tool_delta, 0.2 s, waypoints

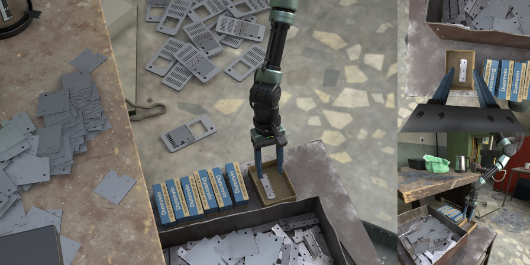R 164 1488 937, 9 94 -32, -96 0 -27, 45. Camera 2056, -1 81 58, 100 2 0

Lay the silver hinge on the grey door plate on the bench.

R499500503500500500500
